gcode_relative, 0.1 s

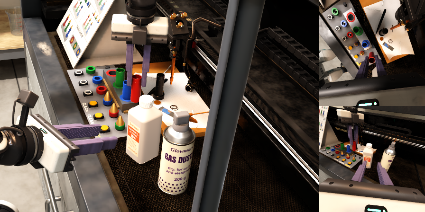R 472 -70 141, 64 67 -37, 72 -69 0, 41. L 525 183 125, 0 0 -100, 100 5 0, 24. Base. Camera 559 -793 726, 2 82 -57, 100 3 8

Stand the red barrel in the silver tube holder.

T2 G91 G1 X-8.3 Y17.1 Z17.9 A0.0 B0.0 C0.0 S15.7
